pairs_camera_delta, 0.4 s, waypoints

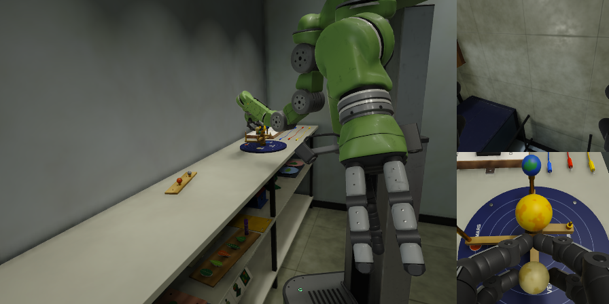R 182 -155 1685, 37 52 77, 89 5 -46, 0, tips 19 -6 146, 18 7 146, -18 20 146, -18 -19 146. L 176 106 298, 5 96 -26, 53 20 83, 126, tips 18 74 147, 18 -74 147, -18 -74 147, -18 74 147. Base. Camera 437, -7 -96 -25

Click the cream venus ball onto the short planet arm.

R: position x=+2 y=+2 z=+5 rotation rx=-0.2 ry=-0.8 rz=+0.2 thumb thumb_x=+0 thumb_y=+3 thumb_z=+0 index index_x=+0 index_y=-4 index_z=-1 middle middle_x=+0 middle_y=-5 middle_z=-2 ring ring_x=+0 ring_y=+5 ring_z=-2 | L: position x=+0 y=+0 z=+0 rotation rx=-0.1 ry=+0.6 rz=-0.2 | base forward=+0 left=+0 turn_left=+0.0
